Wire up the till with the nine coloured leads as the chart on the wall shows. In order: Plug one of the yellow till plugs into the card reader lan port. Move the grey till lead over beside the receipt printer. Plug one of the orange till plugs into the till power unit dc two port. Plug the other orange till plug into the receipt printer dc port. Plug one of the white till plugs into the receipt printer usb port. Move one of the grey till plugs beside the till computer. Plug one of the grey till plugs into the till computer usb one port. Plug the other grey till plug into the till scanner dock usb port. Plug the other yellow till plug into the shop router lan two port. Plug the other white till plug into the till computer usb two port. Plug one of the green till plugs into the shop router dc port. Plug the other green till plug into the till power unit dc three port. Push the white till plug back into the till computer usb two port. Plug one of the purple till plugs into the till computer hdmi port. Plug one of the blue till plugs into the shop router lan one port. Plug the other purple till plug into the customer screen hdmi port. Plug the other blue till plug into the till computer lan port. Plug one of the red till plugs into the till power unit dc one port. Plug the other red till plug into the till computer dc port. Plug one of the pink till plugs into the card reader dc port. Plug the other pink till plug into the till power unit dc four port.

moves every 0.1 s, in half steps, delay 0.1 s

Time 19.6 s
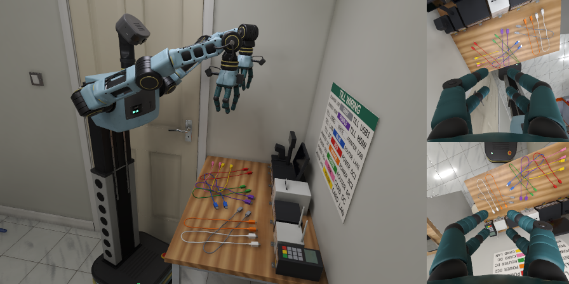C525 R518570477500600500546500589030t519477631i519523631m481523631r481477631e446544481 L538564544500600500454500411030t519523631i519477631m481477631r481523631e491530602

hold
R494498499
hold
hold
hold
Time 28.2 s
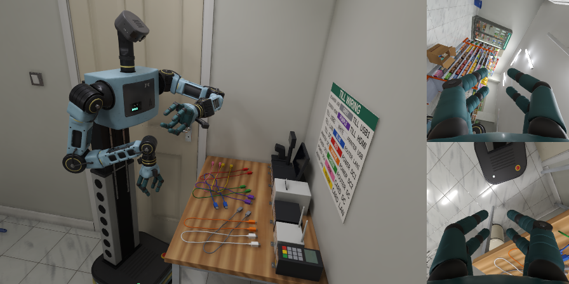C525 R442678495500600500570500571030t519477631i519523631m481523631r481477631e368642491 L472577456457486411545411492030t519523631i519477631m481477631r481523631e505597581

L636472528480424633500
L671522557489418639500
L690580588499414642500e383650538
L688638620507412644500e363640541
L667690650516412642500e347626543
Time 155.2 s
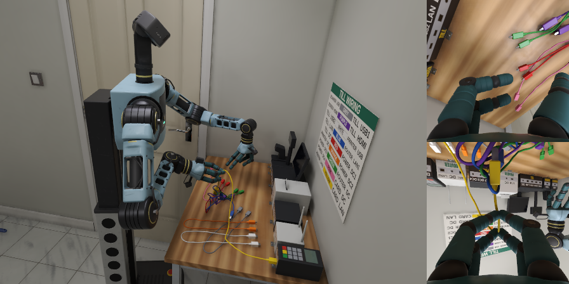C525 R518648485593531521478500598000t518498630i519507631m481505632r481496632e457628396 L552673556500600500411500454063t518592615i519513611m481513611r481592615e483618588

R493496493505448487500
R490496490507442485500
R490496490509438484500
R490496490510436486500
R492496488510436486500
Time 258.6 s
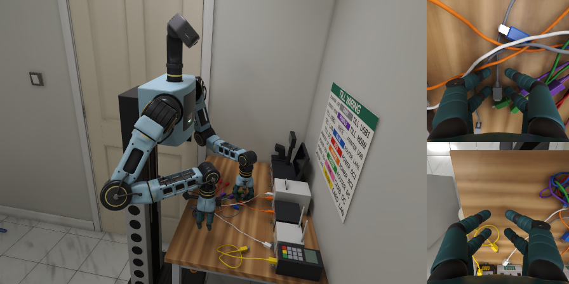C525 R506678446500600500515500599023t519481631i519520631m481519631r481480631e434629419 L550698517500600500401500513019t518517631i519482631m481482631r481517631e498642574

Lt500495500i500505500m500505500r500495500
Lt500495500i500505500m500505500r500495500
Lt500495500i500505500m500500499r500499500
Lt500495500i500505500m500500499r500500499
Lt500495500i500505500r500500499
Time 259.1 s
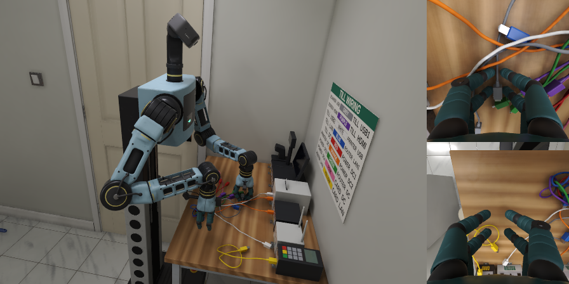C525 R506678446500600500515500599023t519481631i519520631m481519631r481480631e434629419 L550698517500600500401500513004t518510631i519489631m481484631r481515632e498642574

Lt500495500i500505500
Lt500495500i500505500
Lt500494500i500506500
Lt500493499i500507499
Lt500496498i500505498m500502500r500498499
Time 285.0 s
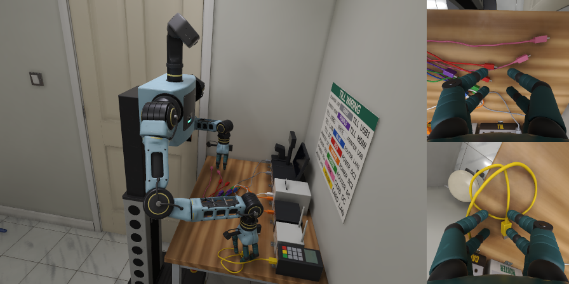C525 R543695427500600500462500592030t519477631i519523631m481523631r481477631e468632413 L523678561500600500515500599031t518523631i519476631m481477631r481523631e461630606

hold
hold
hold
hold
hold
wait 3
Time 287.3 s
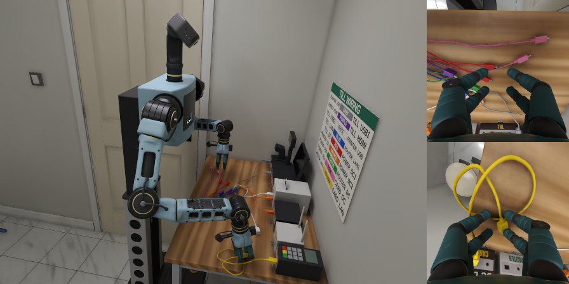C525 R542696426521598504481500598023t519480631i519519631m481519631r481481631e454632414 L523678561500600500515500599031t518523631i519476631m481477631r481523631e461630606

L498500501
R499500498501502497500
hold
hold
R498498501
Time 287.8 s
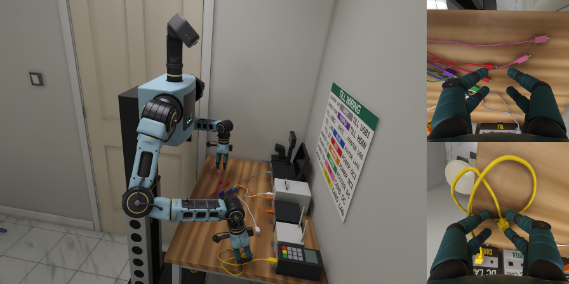C525 R542696426525597504485500599024t519480631i519520631m481520631r481480631e453632414 L523678562500600500515500599031t518523631i519476631m481477631r481523631e461630606

hold
hold
hold
R498500501499502498500
R497500502493508490500
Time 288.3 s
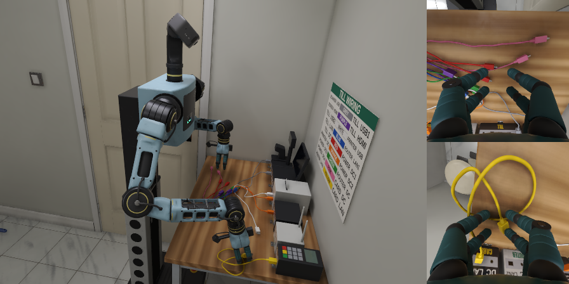C525 R542696426525597504485500599024t519480631i519520631m481520631r481480631e453632415 L523678562500600500515500599031t518523631i519476631m481477631r481523631e461630606

R495500503485514481500
R493500505477520474500
R492500506476522473500
R493500505482516478500
hold
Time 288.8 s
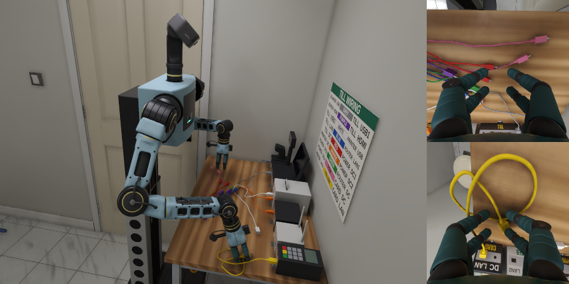C525 R541696426538592489497513599024t519480631i519520631m481520631r481480631e445634419 L523678562500600500515500599031t518523631i519476631m481477631r481523631e461630606

hold
hold
hold
Rt500507500
Rt500519497i500497501
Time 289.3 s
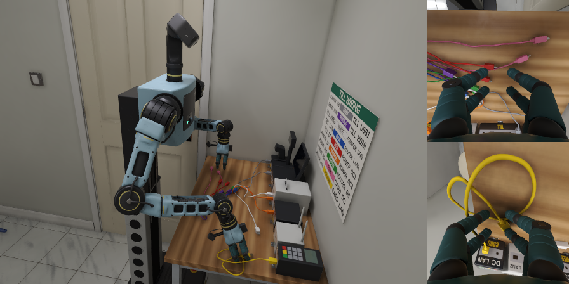C525 R541696426541590486500515599023t519480631i519520631m481520631r481480631e444634420 L523678562500600500515500599031t518523631i519476631m481477631r481523631e461630606

Rt500519496i500487497
hold
hold
hold
R498498501
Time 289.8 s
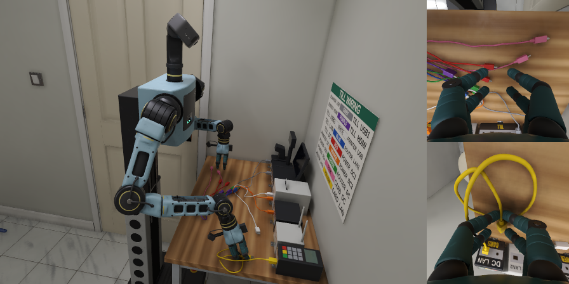C525 R541696426541590486500515599000t519497628i519513630m481520631r481480631e445634420 L523678562500600500515500599031t518523631i519476631m481477631r481523631e461630606

hold
hold
hold
hold
R498492501491504511500
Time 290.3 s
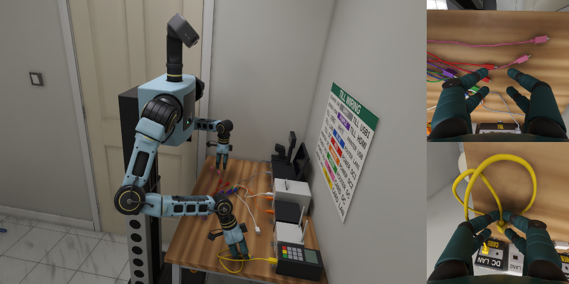C525 R541696426541590486500515599000t519497628i519513630m481520631r481480631e444634420 L523678562500600500515500599031t518523631i519476631m481477631r481523631e461630606

R498482501480508524500
R499474503471508532500
R499472503468508534500
R499472503465508534500
R497472502465506534500
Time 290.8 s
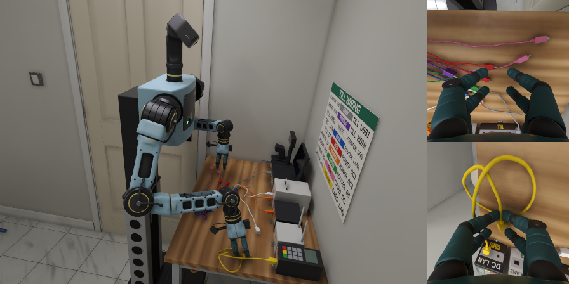C525 R540693426524592470500530595000t519497628i519513630m481520631r481480631e455637423 L523678562500600500515500599031t518523631i519476631m481477631r481523631e461630606

R497470502465504534500
R497472502466504536500
R497482502466502536500
R497492502468500534500
R497498502475500524500
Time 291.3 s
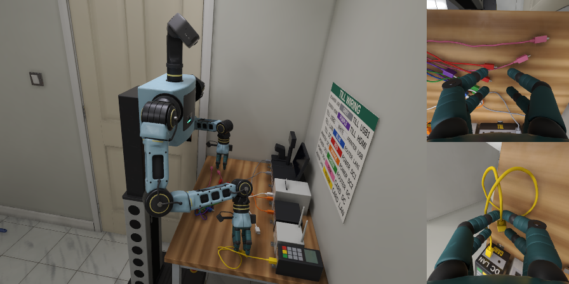C525 R539688426501586448492552585000t519497628i519513630m481520631r481480631e469639427 L523678562500600500515500599031t518523631i519476631m481477631r481523631e461630606

hold
hold
hold
hold
hold
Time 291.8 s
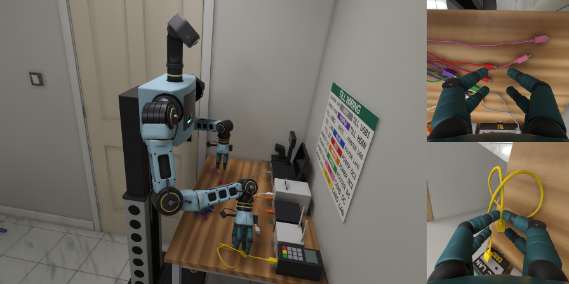C525 R539688426494581441488558581000t519497628i519513630m481520631r481480631e472639428 L523678562500600500515500599031t518523631i519476631m481477631r481523631e461630606

R499498506501502509500
R496498512501504516500
R497500517503506522500e530504530
R498500518502506523500e525512553
R498500518503506525500e515520592
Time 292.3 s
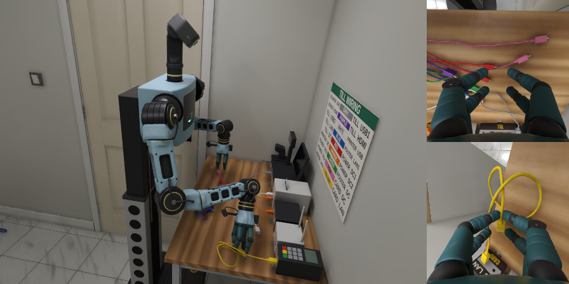C525 R539688428486581442485556582000t519497628i519513630m481520631r481480631e476640433 L523678562500600500515500599031t518523631i519476631m481477631r481523631e461630606

R494500519503508525500e511518611
R489502520503508525500e515510613
R489502520502508523500e520502598
R493502515501504519500e517498566
hold
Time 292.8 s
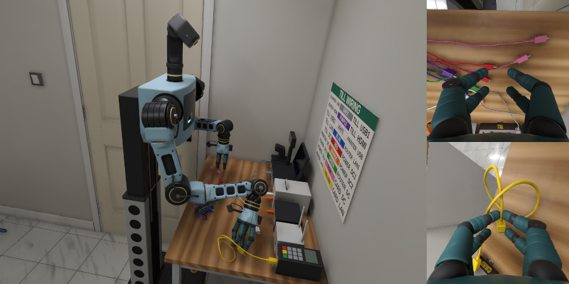C525 R538688432469578446480551584000t519497628i519512630m481520631r481480631e479642453 L523678562500600500515500599031t518523631i519476631m481477631r481523631e461630606

hold
hold
R496498498499500498500
hold
hold
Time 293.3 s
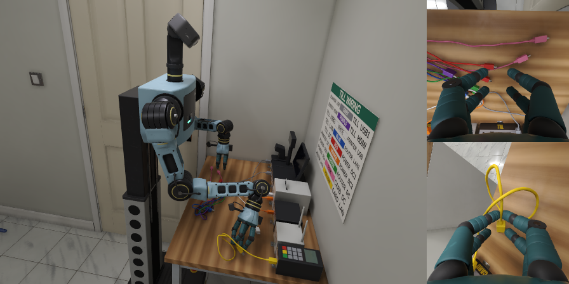C525 R537688432466577446479550584000t519497628i519512630m481520631r481480631e480642454 L523678562500600500515500599031t518523631i519476631m481477631r481523631e461630606

hold
R492506496503502498500
R486514490508504497500e486502507
R481520486511504495500e479504512
R480522485513506494500e477504513
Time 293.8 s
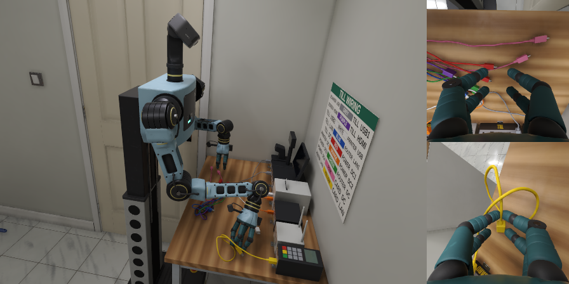C525 R536690431467580449481547586000t519497628i519512630m481520631r481480631e478642455 L523678562500600500515500599031t518523631i519476631m481477631r481523631e461630606

R480522485513506494500e477504509
R481520486513504494500
R485514489
hold
hold
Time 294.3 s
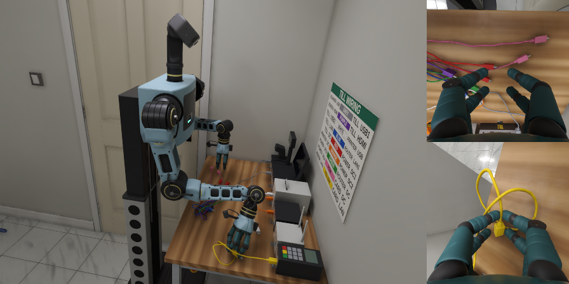C525 R533694429469584455485542589000t519497628i519512630m481520631r481480631e474643456 L523678562500600500515500599031t518523631i519476631m481477631r481523631e461630606

R497500499
hold
R498500501500502500500
hold
hold
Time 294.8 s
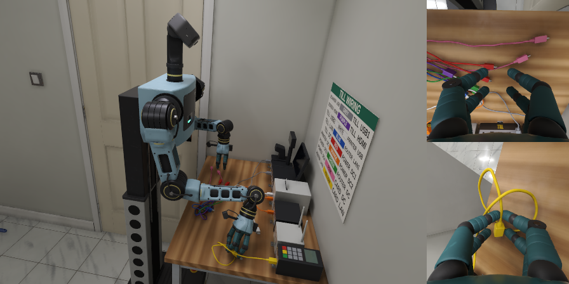C525 R533694429468584455485542590000t519497628i519512630m481520631r481480631e474643456 L523678562500600500515500599031t518523631i519476631m481477631r481523631e461630606

hold
R493504497
R491508497
R491508497
R492506498
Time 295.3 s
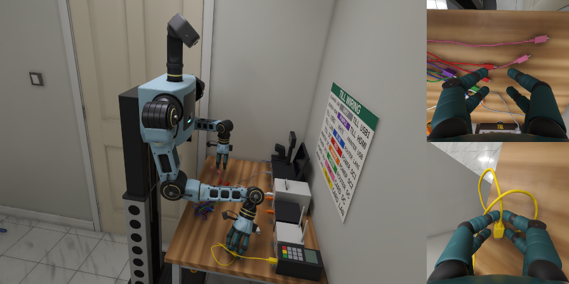C525 R532695429468584456485542590000t519497628i519512630m481519631r481480631e473643456 L523678562500600500515500599031t518523631i519476631m481477631r481523631e461630606

hold
R496502498
hold
hold
Rm500487497r500512498
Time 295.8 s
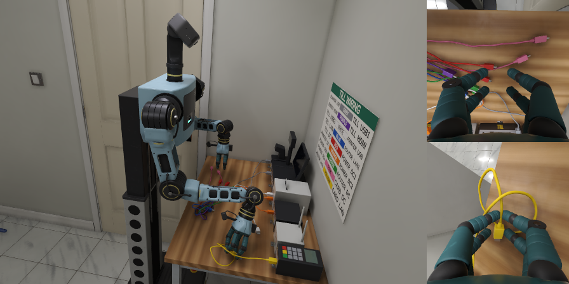C525 R532695429468584456485542590000t519497628i519512630m481518630r481480631e473643456 L523678562500600500515500599031t518523631i519476631m481477631r481523631e461630606

Rm500484494r500516494
Rm500484494r500516494
Rm500484493r500516494
Rr500516493
hold
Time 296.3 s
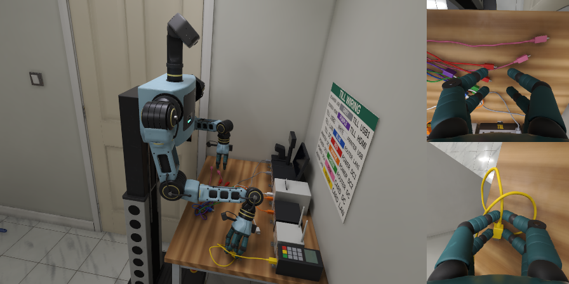C525 R532695429468584456485542590000t519497628i519512630m481513630r481485630e473643456 L523678562500600500515500599031t518523631i519476631m481477631r481523631e461630606

hold
hold
hold
hold
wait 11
R502482503510502486500
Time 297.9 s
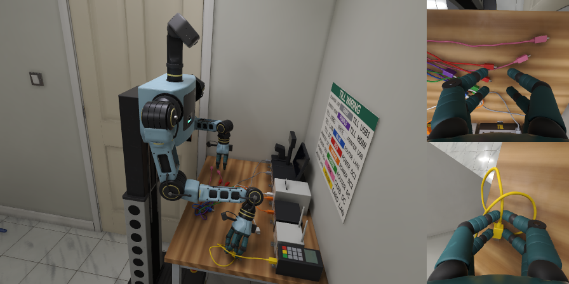C525 R532695429468584456485542590000t519497628i519512630m481513630r481485630e473643456 L523678562500600500515500599031t518523631i519476631m481477631r481523631e461630606

R507464510519504472500
R517448517529504458500
R530448526535504449500
R551464538537502445500
R572484548536500446500
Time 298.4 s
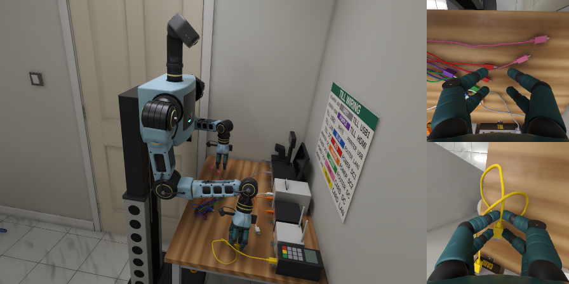C525 R537687433493596474497526596000t519497628i519512630m481513630r481485630e466644459 L523678562500600500515500599031t518523631i519476631m481477631r481523631e461630606

R586502550532496451500
R594514544529496458500
R587520527520496469500e534496510
R576522511
R550516502
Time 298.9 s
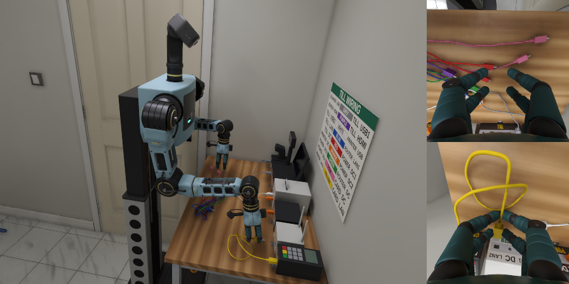C525 R556690441519598491500509600000t519497628i519512630m481513630r481485630e471643462 L523678562500600500515500599031t518523631i519476631m481477631r481523631e461630606

hold
hold
hold
hold
hold
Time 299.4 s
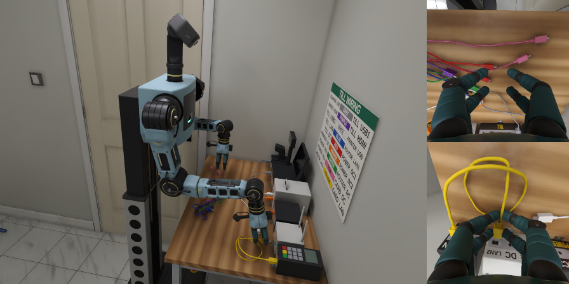C525 R559691441520598492500509600000t519497628i519512630m481513630r481485630e473643461 L523678562500600500515500599031t518523631i519476631m481477631r481523631e461630606

hold
hold
R499502498
hold
hold
hold
